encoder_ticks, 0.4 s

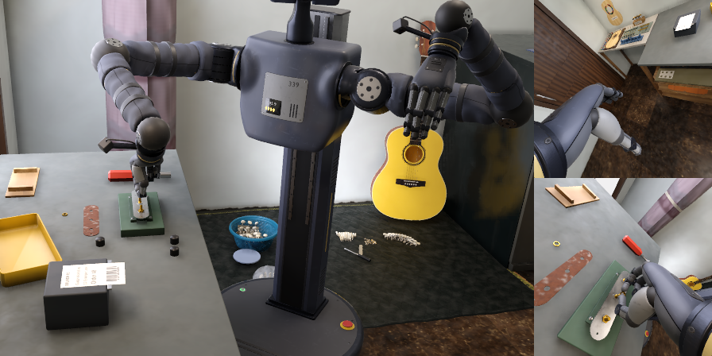R joints 100 29 -114 93 107 -107 -166, 466 -207 58, 0 0 -100, -69 -73 0, 2, tips 18 34 107, 18 57 108, 6 45 62, -10 42 56, -22 42 51. L joints 21 92 28 117 97 -99 29, 374 410 346, 0 0 -100, -100 0 0, 96, tips 15 12 123, 21 -106 124, 4 -106 125, -13 -107 122, -28 -104 102. Torso joints 587. Camera 1607 669 740, -83 -39 -40, -45 89 6
3189,2375,752,3102,3268,834,154,2,18,34,107,18,57,108,6,45,62,-10,42,56,-22,42,51,2284,3093,2363,3384,3151,918,2375,96,15,12,123,21,-106,124,4,-106,125,-13,-107,122,-28,-104,102,587

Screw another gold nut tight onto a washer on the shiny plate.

3179,2374,750,3098,3260,841,154,0,18,39,104,19,53,106,6,45,63,-10,42,57,-21,41,51,2284,3093,2363,3384,3151,918,2374,96,15,12,123,21,-106,124,4,-106,125,-13,-107,122,-28,-104,102,587
